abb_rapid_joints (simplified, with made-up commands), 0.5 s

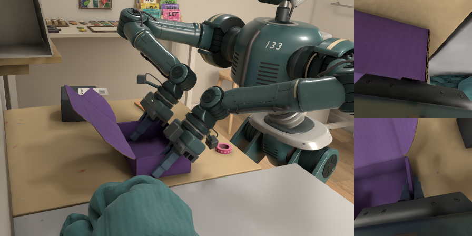R joints 100 23 -110 118 -126 88 -65, 473 -85 820, 61 -18 -77, -27 -96 1, 6. L joints 105 38 -117 116 -131 54 -99, 526 104 822, 63 -18 -75, 27 96 0, 6. Torso joints 253. Base. Camera 964 718 1275, -57 -72 -39, -80 60 7
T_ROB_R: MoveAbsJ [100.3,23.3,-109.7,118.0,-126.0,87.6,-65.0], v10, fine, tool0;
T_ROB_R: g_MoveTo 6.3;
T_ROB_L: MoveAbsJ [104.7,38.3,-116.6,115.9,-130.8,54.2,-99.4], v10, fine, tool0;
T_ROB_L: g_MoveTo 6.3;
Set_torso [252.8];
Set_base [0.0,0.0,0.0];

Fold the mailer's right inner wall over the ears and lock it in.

T_ROB_R: MoveAbsJ [101.4,27.0,-110.5,122.2,-129.1,79.2,-75.1], v40, fine, tool0;
T_ROB_R: g_MoveTo 0.0;
T_ROB_L: MoveAbsJ [105.5,38.4,-116.4,126.9,-132.6,70.9,-80.7], v150, fine, tool0;
T_ROB_L: g_MoveTo 0.0;
Set_torso [255.0];
Set_base [-0.2,0.0,0.0];
